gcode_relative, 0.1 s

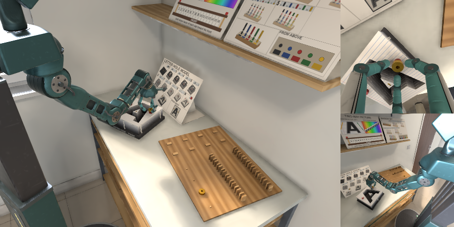R 623 50 956, 0 0 -100, -96 -29 0, 40, tips 0 -28 152, 25 14 153, -25 14 152. Base. Camera -273 -758 1713, 67 49 -55, 60 -80 1

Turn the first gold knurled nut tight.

G91 G1 X1.0 Y-1.1 Z-1.1 A0.0 B0.0 C4.0 S40.1
